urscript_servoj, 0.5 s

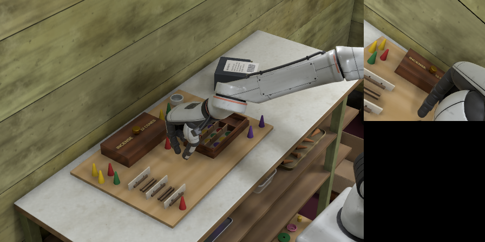R joints -36 -5 119 -52 44 50, 540 254 79, 9 -1 -100, 100 1 9, 0, tips 22 51 177, 23 82 179, 9 62 105, -14 57 94, -30 55 84. Torso joints 304. Camera -393 1241 1182, 55 -59 -59, -74 -68 -2
servoj([-0.6252, -0.0910, 2.0695, -0.9032, 0.7632, 0.8726])
rq_move(255)
set_thumb([0.022, 0.051, 0.177])
set_index([0.023, 0.082, 0.179])
set_middle([0.009, 0.062, 0.105])
set_ring([-0.014, 0.057, 0.094])
set_little([-0.030, 0.055, 0.084])
set_torso([0.304])

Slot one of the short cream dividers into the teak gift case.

servoj([-0.8852, -0.0271, 2.0197, -1.0452, 0.9354, 1.0946])
set_index([0.022, 0.082, 0.179])
